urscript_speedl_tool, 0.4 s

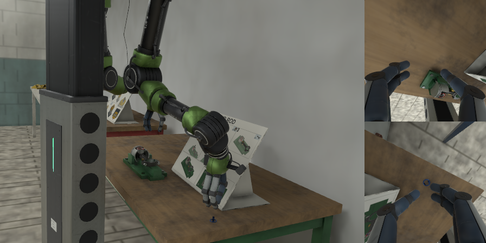R 120 390 931, -2 100 -2, -53 -3 -85, 21, tips 0 -19 145, 12 18 147, -12 19 147. L -120 316 1607, 2 98 -18, 74 -13 -66, 62, tips 0 40 146, 12 -39 147, -12 -39 147. Base. Camera 451, 1 17 99, 100 -6 0

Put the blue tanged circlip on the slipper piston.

speedl(in_tool([-0.004, 0.003, 0.011, 0.00, 0.02, 0.02]), a=5) # right
rq_move(213) # right
set_thumb([0.000, 0.000, 0.000]) # right
set_index([0.000, 0.000, 0.000]) # right
set_middle([0.000, 0.000, 0.000]) # right
speedl(in_tool([0.000, 0.000, 0.000, 0.00, 0.00, 0.00]), a=5) # left
rq_move(129) # left
set_thumb([0.000, 0.000, 0.000]) # left
set_index([0.000, 0.000, 0.000]) # left
set_middle([0.000, 0.000, 0.000]) # left
set_base([0.000, 0.000, 0.000])
